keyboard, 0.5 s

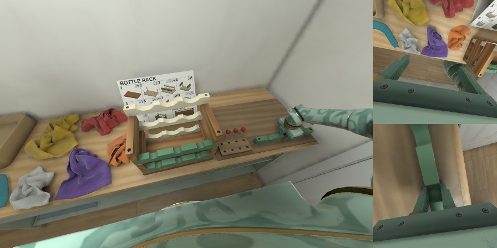R 563 616 382, 29 96 5, 20 0 -98, 26. L -530 177 241, 0 100 0, 98 0 20, 110. Base. Camera 647, 0 80 61, 100 0 0

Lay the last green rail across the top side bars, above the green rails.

R> r35 w1 x26
